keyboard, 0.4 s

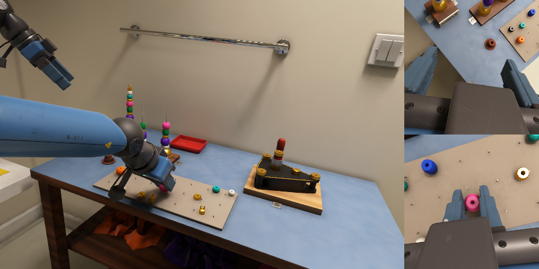R -61 356 561, 30 76 57, 89 0 -46, 24. L -390 160 759, 60 77 23, 36 0 -93, 94. Camera 399, 3 36 93, 100 -10 0

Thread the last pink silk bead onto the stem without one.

R> a26 r51 w58 q2 x24
